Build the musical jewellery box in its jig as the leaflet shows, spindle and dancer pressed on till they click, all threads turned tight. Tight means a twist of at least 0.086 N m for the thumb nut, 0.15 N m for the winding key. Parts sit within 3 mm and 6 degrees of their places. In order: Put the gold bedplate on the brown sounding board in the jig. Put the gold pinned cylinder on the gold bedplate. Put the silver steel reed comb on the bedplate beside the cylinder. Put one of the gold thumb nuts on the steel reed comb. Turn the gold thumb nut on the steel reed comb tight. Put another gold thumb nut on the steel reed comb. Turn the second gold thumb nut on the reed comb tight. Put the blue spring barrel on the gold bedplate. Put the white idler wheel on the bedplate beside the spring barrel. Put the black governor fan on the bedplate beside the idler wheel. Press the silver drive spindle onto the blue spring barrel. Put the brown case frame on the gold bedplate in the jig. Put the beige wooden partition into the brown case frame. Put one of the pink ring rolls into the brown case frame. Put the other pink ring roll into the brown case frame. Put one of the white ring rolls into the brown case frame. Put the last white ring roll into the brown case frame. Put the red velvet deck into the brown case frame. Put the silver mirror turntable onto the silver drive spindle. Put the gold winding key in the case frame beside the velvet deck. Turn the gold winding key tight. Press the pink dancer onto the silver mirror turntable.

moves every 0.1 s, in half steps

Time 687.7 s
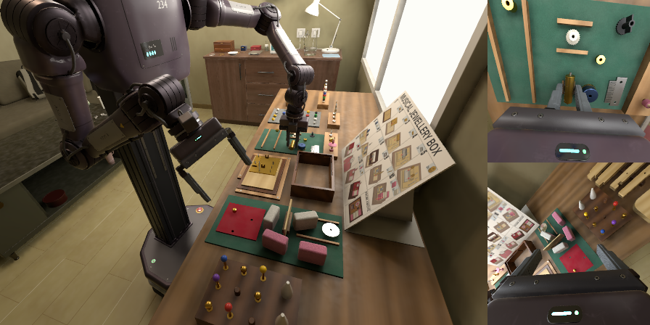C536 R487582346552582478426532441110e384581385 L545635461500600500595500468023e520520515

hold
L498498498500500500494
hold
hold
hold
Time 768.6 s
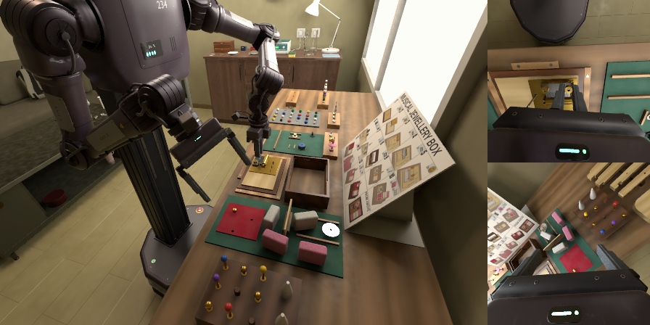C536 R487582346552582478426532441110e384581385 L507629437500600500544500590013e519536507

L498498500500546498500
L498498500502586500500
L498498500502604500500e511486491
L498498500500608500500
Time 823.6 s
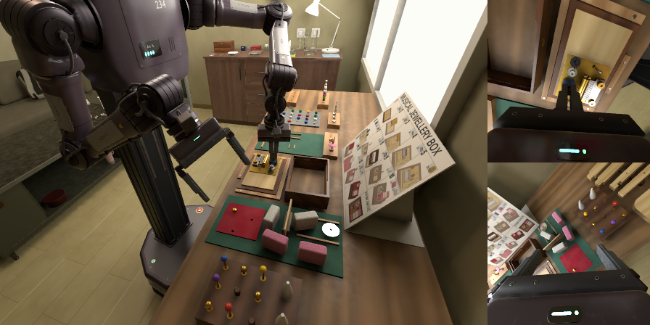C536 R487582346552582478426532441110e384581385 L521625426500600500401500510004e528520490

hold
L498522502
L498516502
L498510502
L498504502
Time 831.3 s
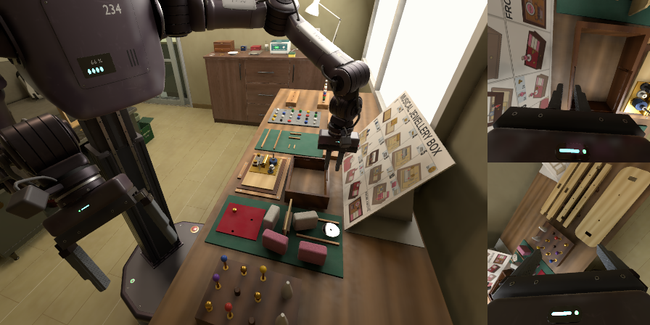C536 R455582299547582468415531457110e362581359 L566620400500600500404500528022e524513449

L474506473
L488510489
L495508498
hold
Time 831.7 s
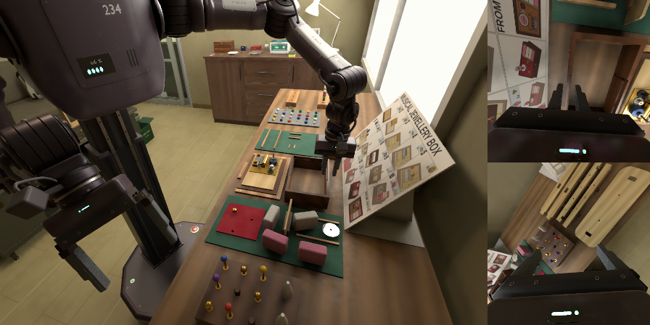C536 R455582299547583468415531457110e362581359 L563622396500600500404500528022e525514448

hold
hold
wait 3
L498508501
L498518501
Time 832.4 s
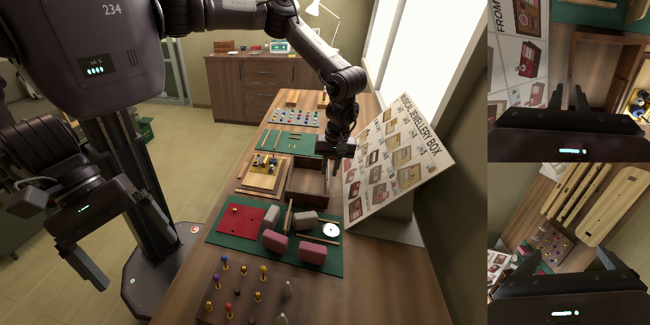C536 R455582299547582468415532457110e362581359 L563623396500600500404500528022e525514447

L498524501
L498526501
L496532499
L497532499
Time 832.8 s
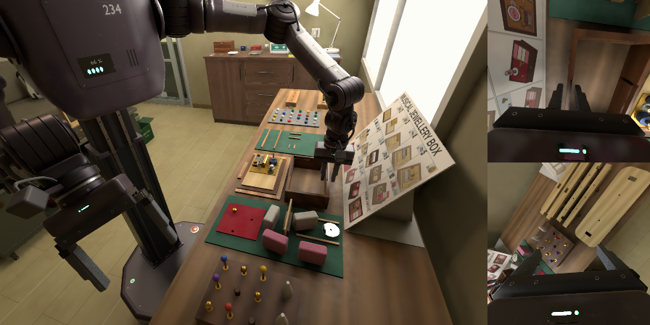C536 R455582299547583468415531457110e362581359 L563629396500600500404500528022e525518445

L498526501
L498518501
L496508501
hold
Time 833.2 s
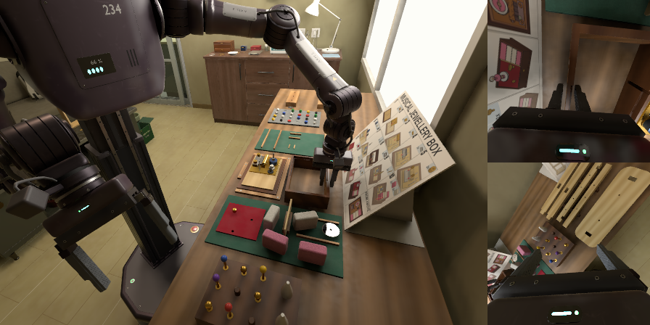C536 R455582299547583468415531457110e362581359 L563634396500600500404500528022e524520443

hold
L498498501499500498478
hold
hold
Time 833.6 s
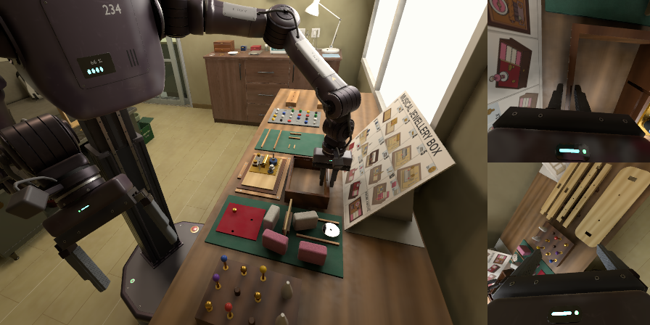C536 R455582299547583468415531457110e362581359 L563634396500600500404500528022e524520443

hold
hold
hold
hold
hold
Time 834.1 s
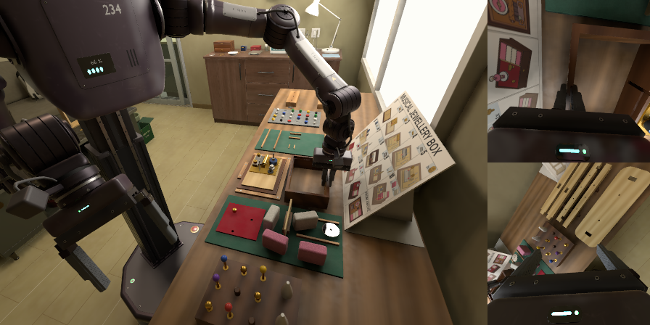C536 R455582299547583468415531457110e362581359 L563634396500600500404500528009e524520443

L497482499
L497462499
L497434499
L494412502
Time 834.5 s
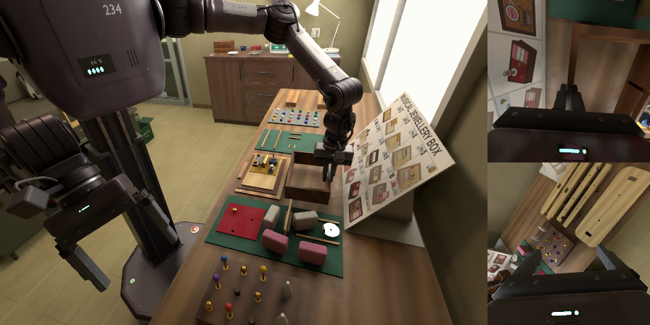C536 R455582299547583468415531457110e362581359 L563627396501600500404501528009e525516447

L487402505
L475404509
L452422521501502502500
Re505500496 L428444531e482474559
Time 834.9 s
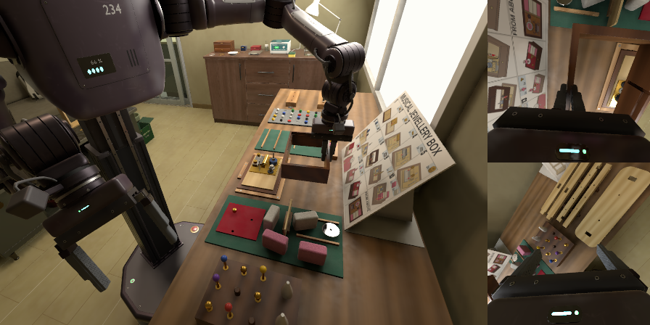C536 R455582299547583468415531457110e362581359 L557607398501600500404501529009e523508458

L414468538
L409488542501502502500
L407500543
L408510540501502502500
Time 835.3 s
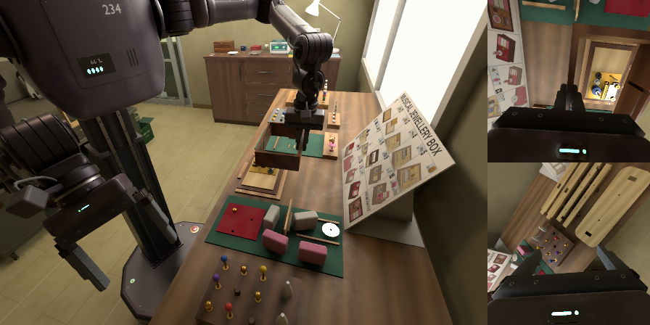C536 R455582299547582468415532457110e362581359 L538604408501600500405501530009e517507473

L423536533
L441562525501502502500
L467574514
L487574505
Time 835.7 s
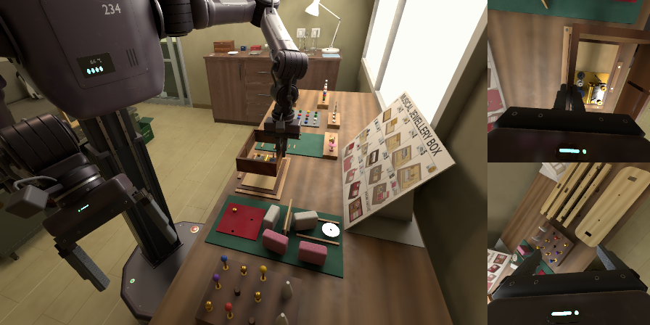C536 R455582299547582468415532457110e362581359 L525616413500600500405500531009e515510477

L496558501500500500500
L498538501
L497522499e509504482
L496512501e506500487
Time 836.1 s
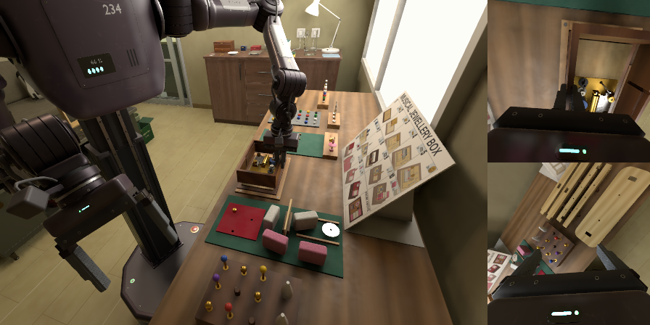C536 R455582299547583468415531457110e362581359 L525626413500600500405500531009e517513473

L498506501
L498504501
hold
hold
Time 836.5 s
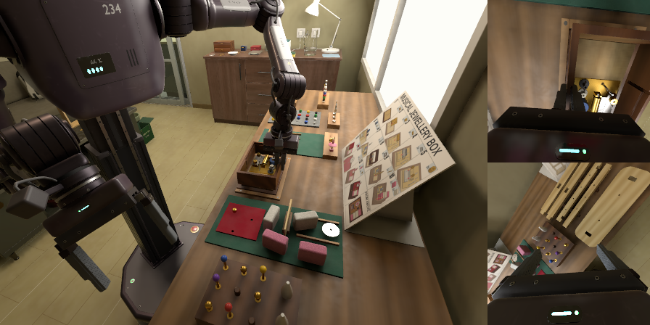C536 R455582299547583468415531457110e362581359 L525628413500600500405500531009e517513472

L496498499
hold
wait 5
L499498498503500503500
L499498498506500504500
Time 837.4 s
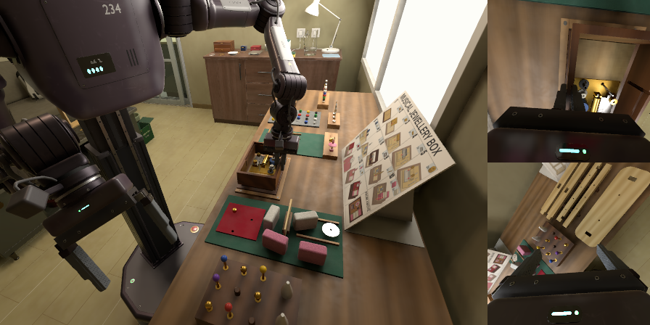C536 R455582299547582468415531457110e362581359 L525628413500600501405499531009e517513471

L499498496506500504500
L501500496506500504500
L499504498
L497506499501500502500
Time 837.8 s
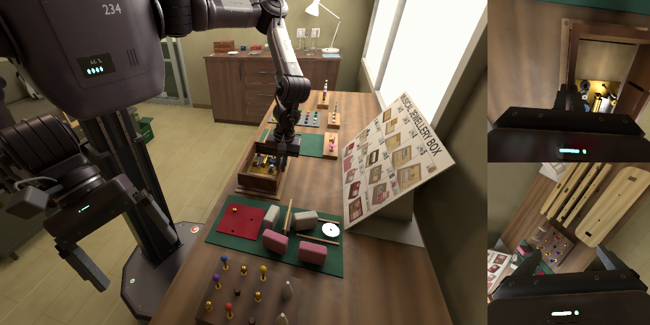C536 R455582299547583468415531457110e362581359 L526629412497600504405496531009e519514467

L496506501501500502500
L496504501
L497500503
L495498504
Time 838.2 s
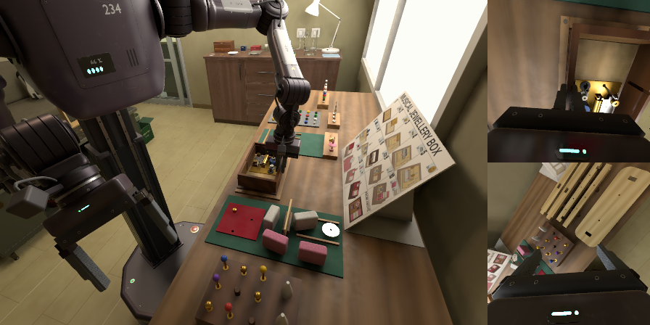C536 R455582299547583468415531457110e362581359 L525631413496600505405495531009e519514467

L495500504497500499500
L497500503497500497500
L497500503496500495500
L497502503496500495500
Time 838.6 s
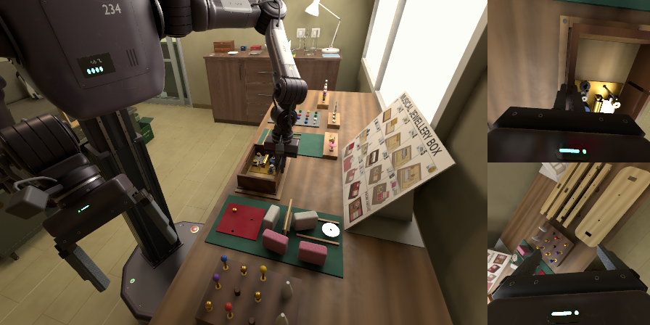C536 R455582299547583468415532457110e362581359 L525631413499600501405499531009e518514469

L496502501497500499500
L498502501
L500500500500500500500
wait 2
L498500501502500499510
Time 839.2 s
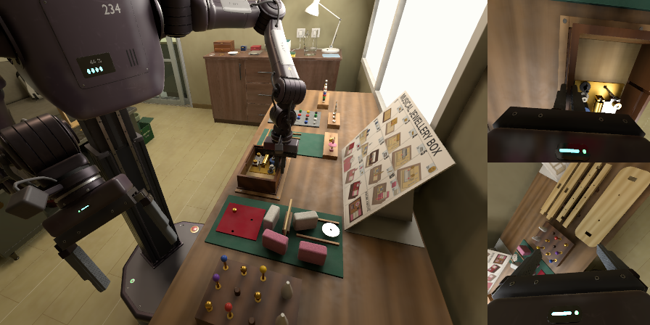C536 R455582299547582468415532457110e362581359 L525632413500600500405500531009e518515470

L498500501502500499507
hold
hold
hold
hold
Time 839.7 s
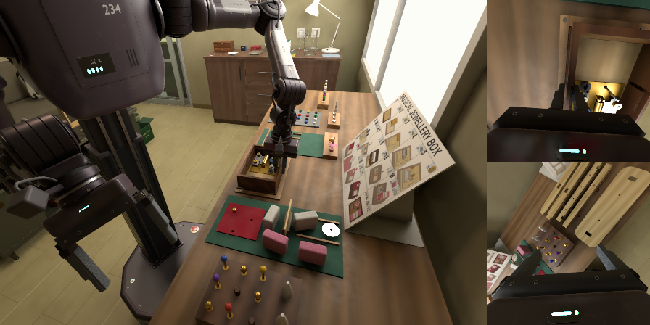C536 R455582299547583468415531457110e362581359 L525632413500600500405500531016e518515470

L497490499
L497474499
L497448499
L497422497
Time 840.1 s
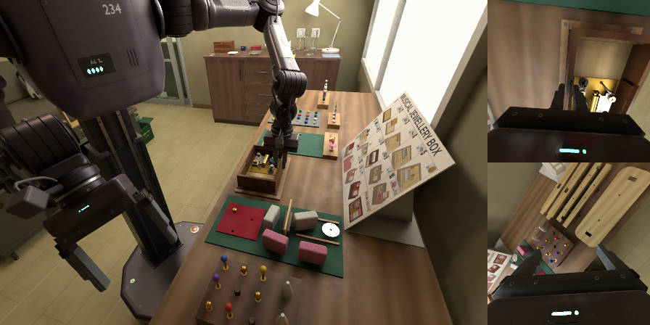C536 R455582299547582468415531457110e362581359 L525624413500600501405500531016e517513472

L498416488500492500500
L497432478500476500500
L498456471500456500500
L498474469500440500500e515490476
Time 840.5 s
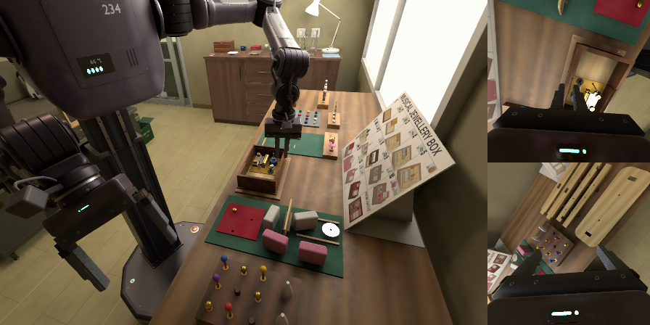C536 R455582299547582468415532457110e362581359 L525611408500600500400500507016e516510474

L498486469500430500500
L499492466500428500500
L496496465500428500500
L498498463499428498500
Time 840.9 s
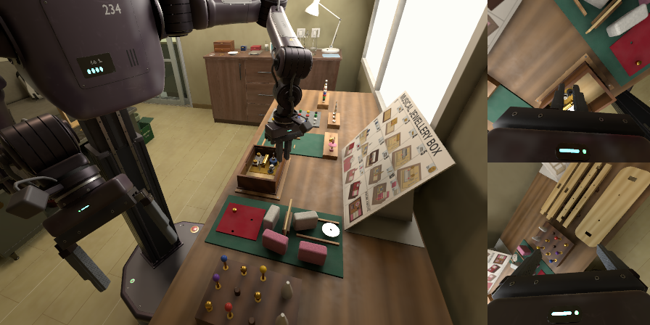C536 R455582299547583468415531457110e362581359 L525610401500600500411500454016e519509468

L498498463500428500500
L497498461500428500500
L499498460499428498500
L499498460499428498500e512504462
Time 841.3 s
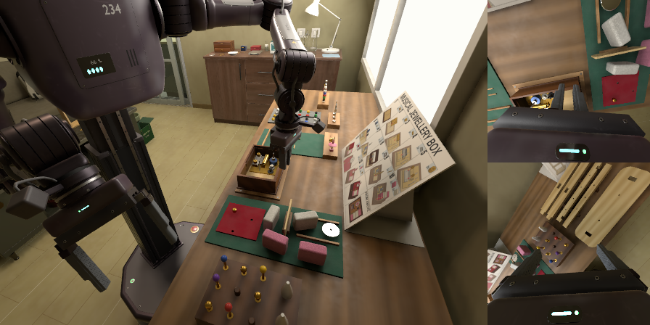C536 R455582299547583468415531457110e362581359 L526610392500600500449500414016e522511461

L498498463500428500500e512502460
L497498461500428500500
L498498463500428500500
L500498462500428500500
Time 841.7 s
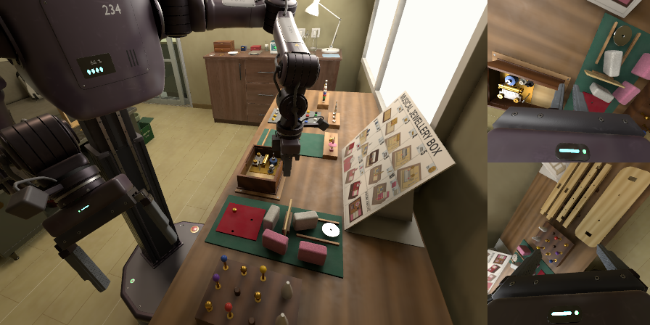C536 R455582299547582468415531457110e362581358 L526610384500600500502500400016e524513452

L499498460500426500500
L497498461499428498500
L498498463499428498500
L498500463500428500500e503508459
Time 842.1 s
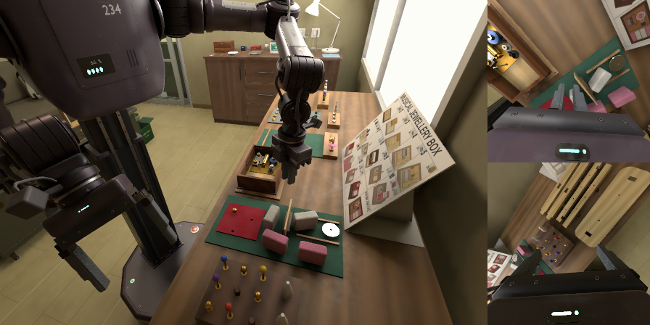C536 R455582299547583468415531457110e362581358 L526610376500600500548500412016e525516445

L500500462500428500500
L500498462500428500500e501502455
L496506465500432500500e501496460
L498516469499438498500
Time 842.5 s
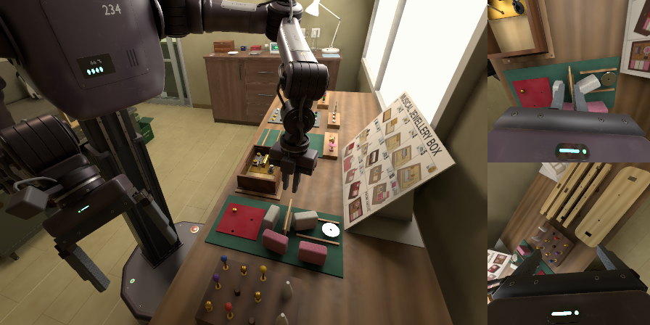C536 R455583299547583468415531457110e362581359 L526611367500600500587500450016e525516436

L498532477499454498500
L498548488500478500500
L499550498
L498532501
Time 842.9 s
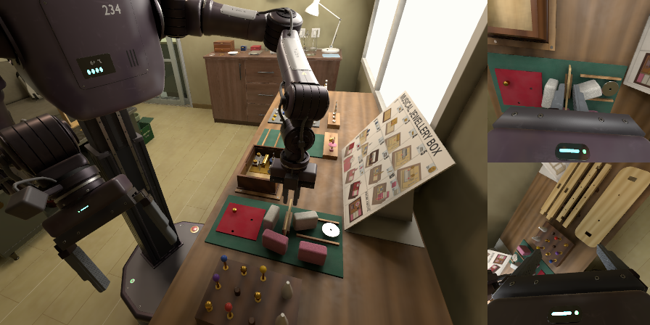C536 R455582299547583468415531457110e362581358 L526621364500600501595500470016e524521431

L498514501
L498504501
L498500501
hold
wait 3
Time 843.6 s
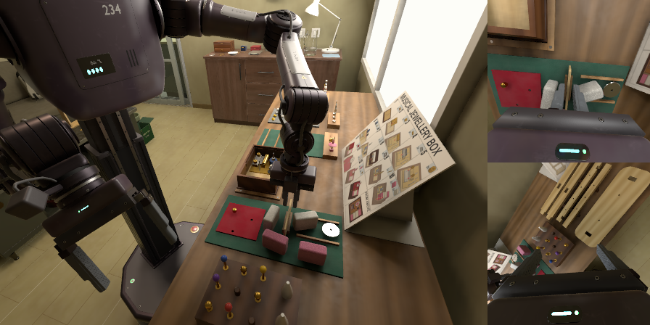C536 R455582299547583468415532457110e362581359 L526622364500600500595500469016e524522431

L499498503
hold
hold
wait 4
L498508501
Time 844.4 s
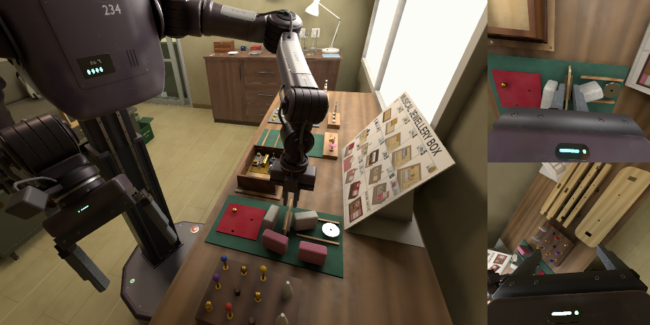C536 R455582299547582468415532457110e362581359 L526622364500600500595500469016e524522431

L498516501
L499522503
L498524501
L496520501
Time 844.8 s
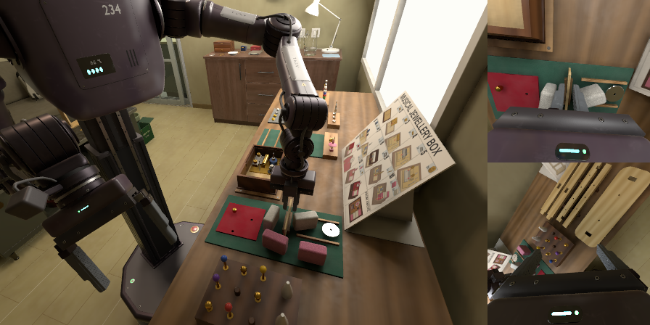C536 R455582299547583468415532457110e362581359 L526626364500600500595500469016e523525430

L496514501
hold
hold
L498498501500500500484
hold
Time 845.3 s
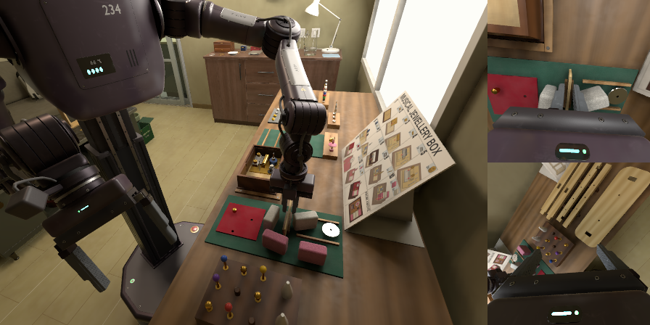C536 R455582299547582468415532457110e362581359 L526629364500600500595500469016e523526430

hold
hold
hold
hold
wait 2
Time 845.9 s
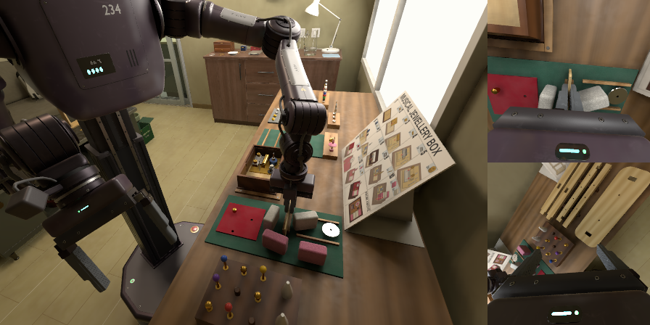C536 R455582299547583468415532457110e362581359 L526629364500600500595500469004e523526430

L498482501
L499464503
L496438514e509466525
L492420526500504500500e510458535
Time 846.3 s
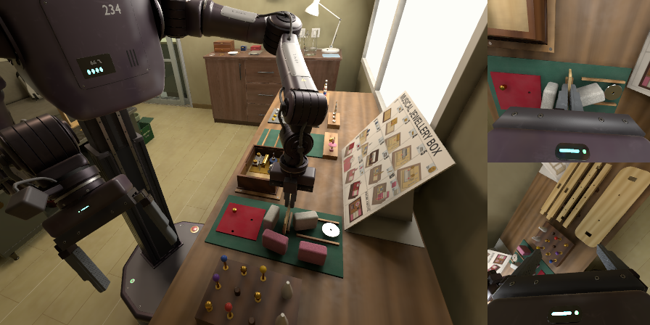C536 R455582299547583468415532457110e362581359 L526622366500600500595500469004e524522433

L490432537500526500500e507464544
L488456544500550500500e504472541
L486472551500564500500
L484482558500568500500
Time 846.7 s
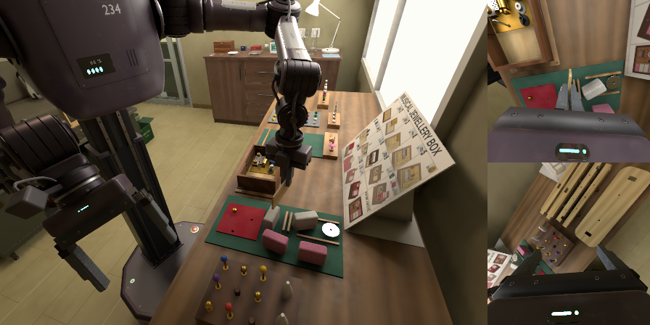C536 R455582299547582468415532457110e362581359 L524610375500600500580499440004e525515444

L483492565500570500500
L482496570502572499500
L481498572502572499500
L481498572501572502500
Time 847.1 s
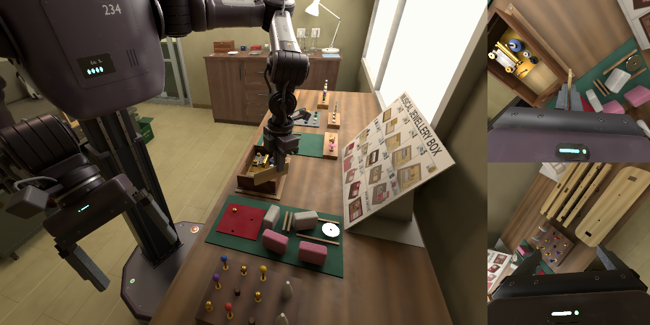C536 R455582299547582468415532457110e362581359 L520609390501600500537500407004e523512458

L481500572501572502500
L480500570500570500500
L484498563500562500500
L486500551502550499500
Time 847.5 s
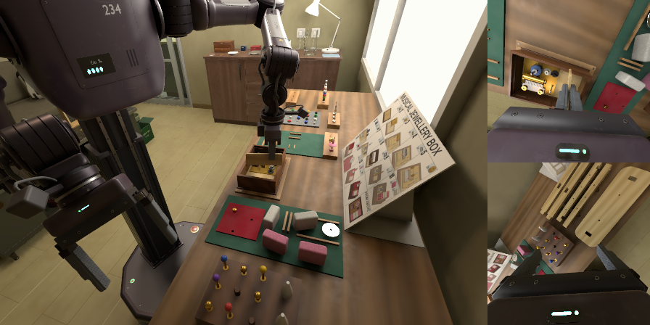C536 R455582299547582468415532457110e362581359 L517609404500600500491500400004e516511473

L490506533502534499500
L493512517500520500500
L496514508
L497514503e504496494
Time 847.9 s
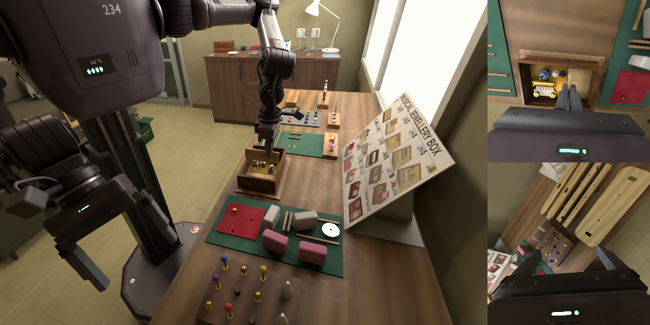C536 R455582299547583468415532457110e362581359 L515612411500600500469500405004e514511477

L498510501
L497504499
L496502499
hold
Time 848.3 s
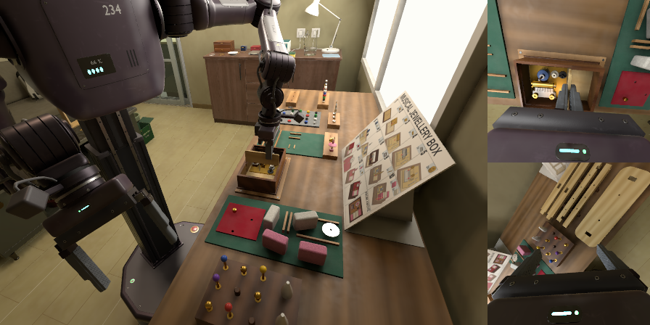C536 R455582299547583468415531457110e362581358 L515614411500600500469500405004e515511476

L498500501
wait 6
L496500501
L496502501
L498506501
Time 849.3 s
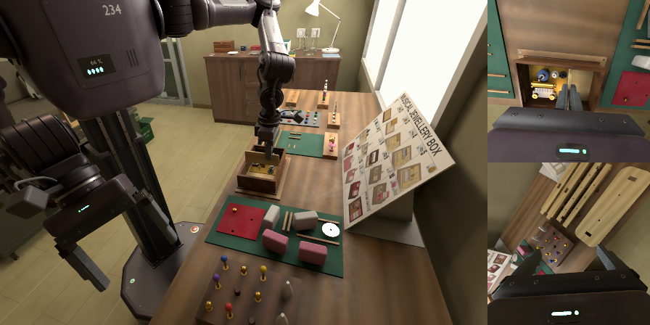C536 R455582299547583468415531457110e362581358 L515614411500600500469500405004e515511476

L498508501
L498506501
L497504499
L497504497
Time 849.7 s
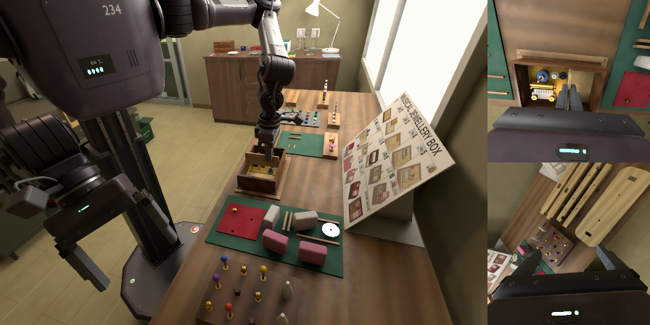C536 R455582299547583468415531457110e362581358 L515616411500600500469500405004e515512476

L497502497
L497504499
L497508499
L498512501
